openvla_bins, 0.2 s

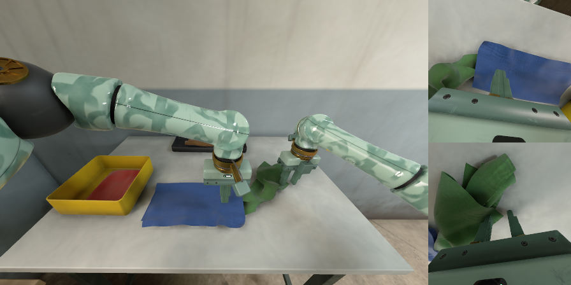R 266 139 513, -6 85 52, 99 -2 15, 33. L 30 154 401, -1 85 52, -100 0 -1, 0. Base. Head 0 32. Camera 1242, 0 -85 -52

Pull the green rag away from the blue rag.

128 130 129 128 128 128 67 128 128 128 128 128 128 1 128 128 128 128 128
